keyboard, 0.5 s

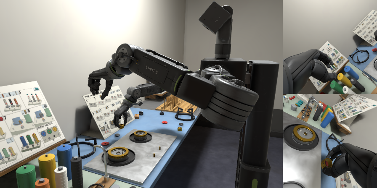R -117 433 1154, 0 100 0, -83 0 -56, 25, tips 13 20 104, 21 57 105, 5 57 105, -9 36 47, -18 35 43. L -146 155 716, -29 94 20, 76 35 -55, 22, tips 13 -22 104, 20 -56 105, 5 -56 105, -8 -34 55, -18 -33 50. Base. Camera 555, 0 21 98, 100 0 0

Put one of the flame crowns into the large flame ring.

R> a1 f12 s112 k1 q4 x15 L> x1
